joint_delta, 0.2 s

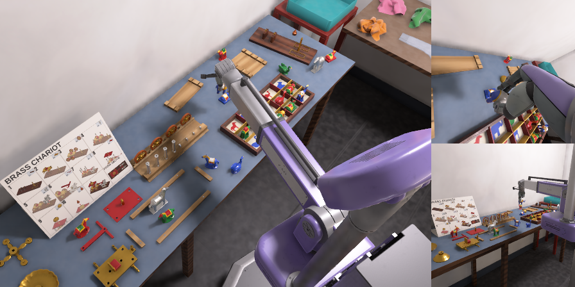R joints 5 91 196 -21 -60 31, 819 -117 191, -4 -4 -100, 85 -53 -1, 25, tips 15 25 122, 24 64 123, 6 66 123, -8 29 72, -16 30 62. Torso joints 682. Base. Camera -113 593 1405, 46 -35 -82, -55 -84 5

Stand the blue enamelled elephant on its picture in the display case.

R581503452703554147485t501511497i499494499m500495498r500500499l501500501 B500500500
